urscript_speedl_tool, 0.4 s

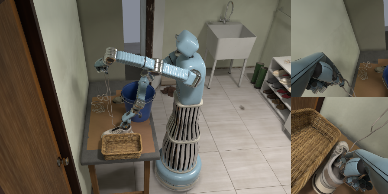R -114 1386 1414, 35 94 3, -94 35 -4, 0, tips 34 119 86, 32 167 127, 6 63 69, -9 58 63, -21 58 57. L -249 862 1390, 24 97 6, 74 -14 -66, 0, tips 16 -85 124, 18 -93 128, 6 -70 80, -10 -65 57, -22 -62 51. Camera 1477, 1 61 79, 100 -1 0

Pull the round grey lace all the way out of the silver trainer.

speedl(in_tool([0.000, 0.000, 0.000, 0.00, 0.00, 0.00]), a=5) # right
rq_move(255) # right
set_thumb([0.000, 0.000, 0.000]) # right
set_index([0.000, 0.000, 0.000]) # right
set_middle([0.000, 0.000, 0.000]) # right
set_ring([0.000, 0.000, 0.000]) # right
set_little([0.000, 0.000, 0.000]) # right
speedl(in_tool([0.000, 0.001, -0.001, 0.00, 0.00, 0.00]), a=5) # left
rq_move(255) # left
set_thumb([0.000, 0.000, 0.000]) # left
set_index([0.000, 0.000, 0.000]) # left
set_middle([0.000, 0.000, 0.000]) # left
set_ring([0.000, 0.000, 0.000]) # left
set_little([0.000, 0.000, 0.000]) # left
